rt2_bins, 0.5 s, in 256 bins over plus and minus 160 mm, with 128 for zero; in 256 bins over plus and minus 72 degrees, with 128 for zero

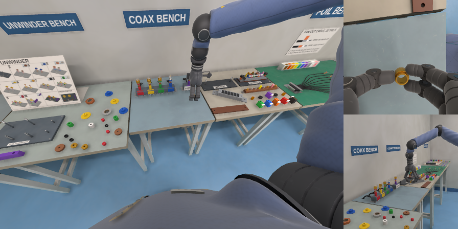R 649 -247 80, -7 1 -100, -98 21 7, 14, tips 0 -20 158, 15 17 160, -15 16 160. Base. Camera 131 -20 562, 63 -11 -77, -18 -98 0

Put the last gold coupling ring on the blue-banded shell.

0 178 158 152 128 129 163 255 128 128 128 128 128 128 128 128 128 128 128 128
